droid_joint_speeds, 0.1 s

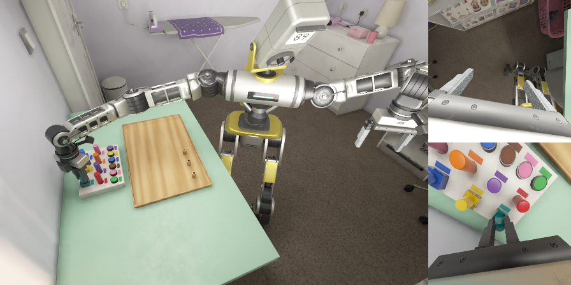R joints 66 67 -56 39 -104 90 -20, 411 -653 73, 0 0 -100, 19 98 0, 20. L joints 20 110 6 120 120 -102 31, 282 372 297, 0 0 -100, 0 -100 0, 110. Torso joints 338. Base. Camera 899 -81 781, -74 -9 -67, -15 99 3

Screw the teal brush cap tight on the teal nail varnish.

[0.00, 0.00, 0.00, 0.01, 0.00, 0.00, 0.01, 0.85, 0.00, 0.00, -0.01, 0.00, 0.00, 0.00, 0.00, 0.00, 0.000, 0.000, 0.000, 0.00]
